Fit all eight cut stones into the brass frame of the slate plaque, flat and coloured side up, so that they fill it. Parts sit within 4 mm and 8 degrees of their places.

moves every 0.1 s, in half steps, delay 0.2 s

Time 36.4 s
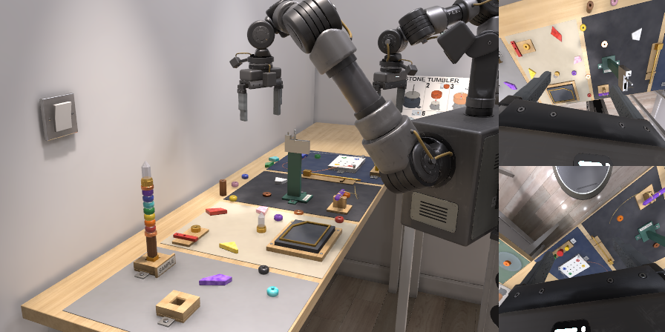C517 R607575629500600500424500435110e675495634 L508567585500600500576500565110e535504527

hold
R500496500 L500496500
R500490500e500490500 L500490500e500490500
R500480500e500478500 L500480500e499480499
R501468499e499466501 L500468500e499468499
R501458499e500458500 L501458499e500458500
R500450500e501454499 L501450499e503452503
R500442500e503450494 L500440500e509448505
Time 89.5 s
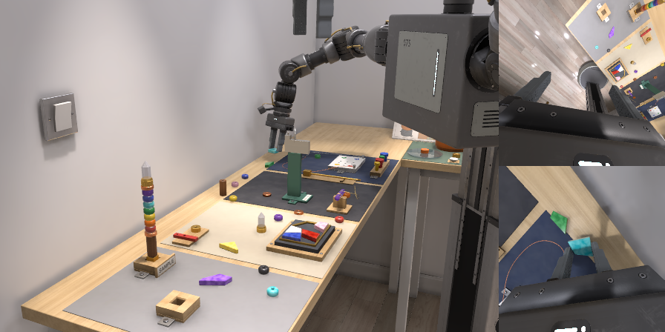C517 R524621703483598488441500581036e589525703 L525508447500600500481500598110e587445442

R460464368500494497500
R457486365500494497500
R455496364500494500500
R457500362499494501500
R458500364499494501500
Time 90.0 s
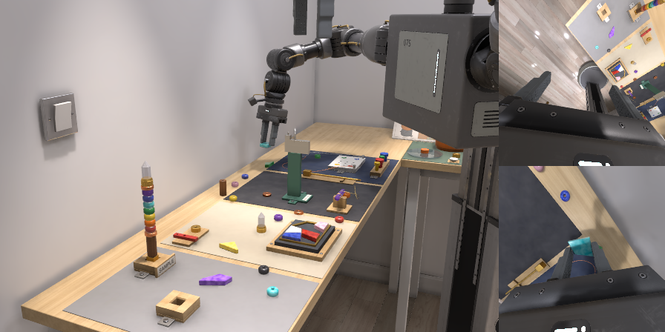C517 R515611673484598488437500578036e582524702 L525508447500600500481500598110e587445442

R460498362499494499500e391492458
R461500364499494499500e390492448
R462498362500492500500e388490438
R470500364500494500500e391494429
R474498362500494500500
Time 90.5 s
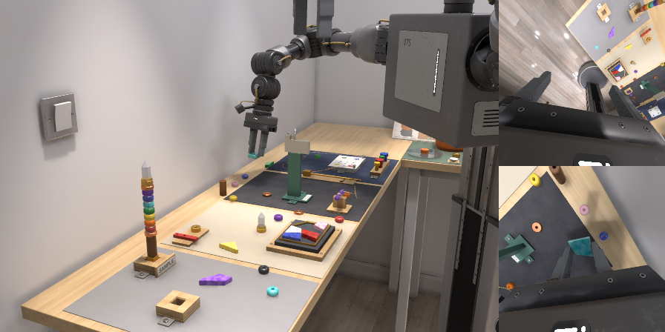C517 R504611640485598486433500575036e558523693 L525508447500600500481500598110e587445441

R481500360500494500500
R488500359499494501500
R495500360499494501500
R506498360499494501500e419498390
R516498361500494500500
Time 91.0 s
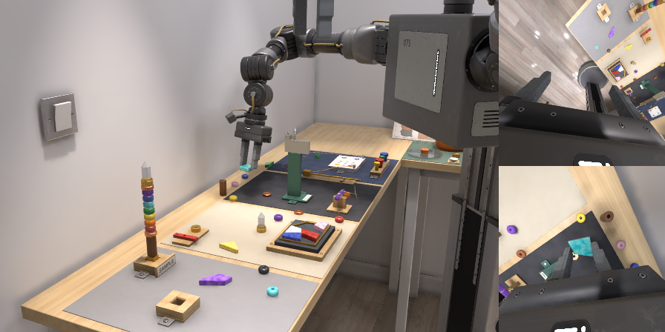C517 R499611607485598486430500571036e532523673 L525508447500600500481500598110e587445441

R529498362500494500500
R539500366500494500500
R552500370499494499500
R563498375499494499500e463498368
R575498381500492500500
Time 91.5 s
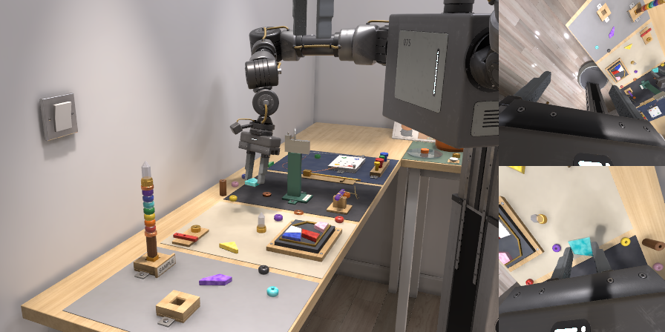C517 R505611573486598485426499567036e514523644 L525508447500600500481500598110e587445441

R585500385499492501500e481486355
R592506392500494500500e490484347
R598518400500494500500e503496349
R598538411500494500500
R593558425499494499500
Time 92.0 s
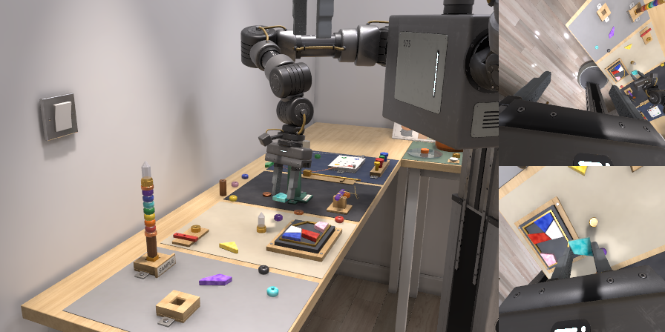C517 R524611545487598484423500563036e507521610 L525508447500600500481500598110e587445442

R569554447
R546540469
R522520485499498501500
hold
hold
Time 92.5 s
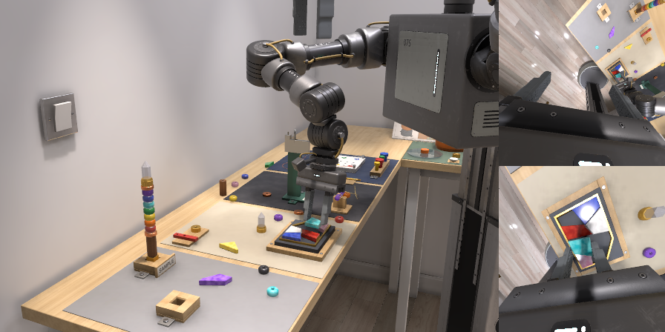C517 R541622531488598484421500561036e511531584 L525508447500600500481500598110e587445441

hold
R499504501
R499508501500498500500
R500514500
R500518500
R500516500
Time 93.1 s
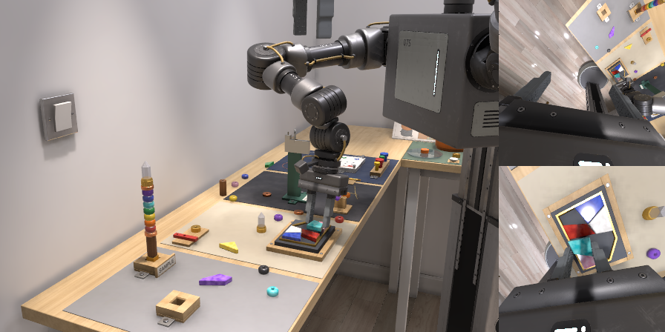C517 R541624531487598483420500560036e512533583 L525508447500600500481500598110e587445441

R499512501
hold
R500502500500500500510
R500500500500500500506
hold
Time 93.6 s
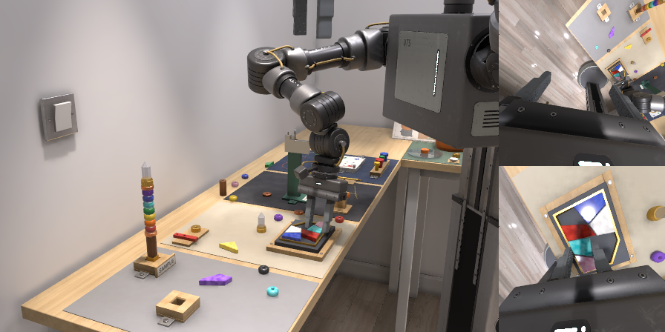C517 R541627531487598483420500560036e512535583 L525508447500600500481500598110e587445441

hold
hold
hold
R501488501
R499476501501502499500
R488458510500514497500
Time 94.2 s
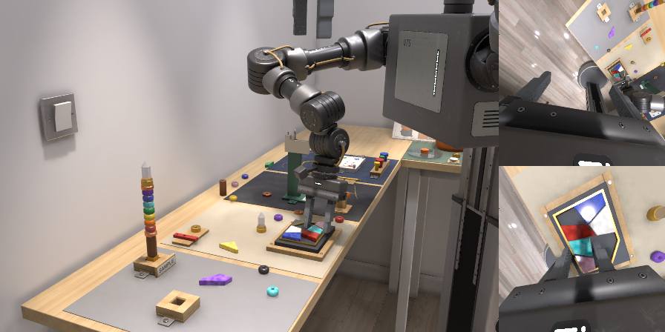C517 R541627531487598483420500560042e512535583 L525508447500600500481500598110e587445441

R472450523498528496509
R446458548496552490500
R423478570494570486500
R406492590494584483500
R402498603494588483500e494490637
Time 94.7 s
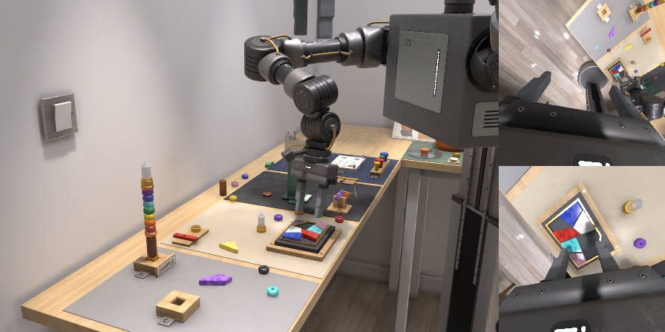C517 R534617537488598485437504577051e510528590 L525508447500600500481500598110e587445441

R408500611495588485500
R414500617497588486500
R424500624495588487500
R433500629495588487500
R443500633495588487500
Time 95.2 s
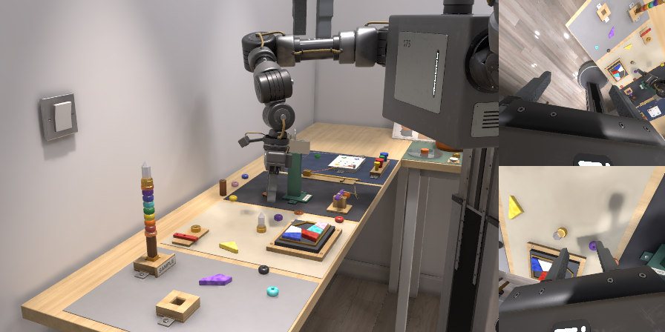C517 R510617566491599488513513598051e510526630 L525508447500600500481500598110e587445442

R453500637498588487500e544492616
R464502642498590487500
R473500642498588490500
R484500645498588490500
R495500644500588492500
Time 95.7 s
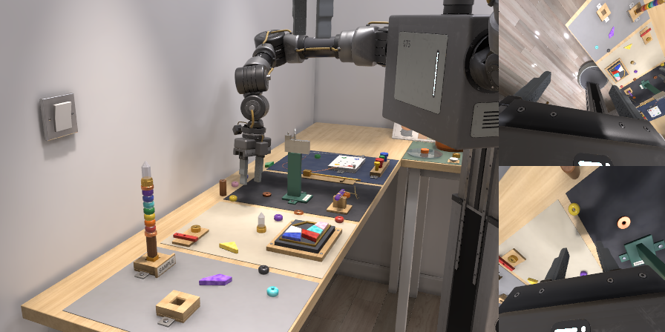C517 R500617596493599491573511567051e519526654 L524508447500600500481500598110e587445442

R505500646501590490500e573496589
R512500644500588492500e574492582
R521500644500588492500e583492578
R528500642501588493500e585496573
R532498641501590493500
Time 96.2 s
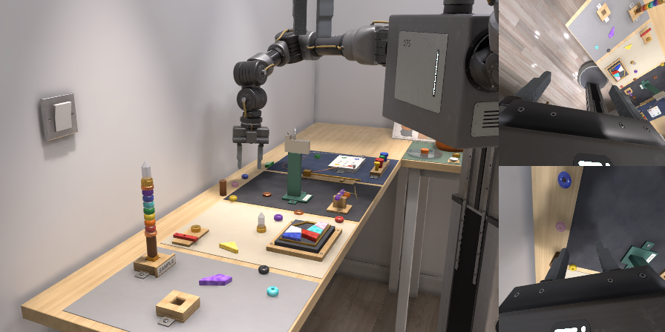C517 R501617631495600494600504499051e536525677 L525508447500600500481500598110e587445442

R539500642501590493500
R545500642503590494500
R547502636503588494500
R549512629503588494500
R544524613504582496500
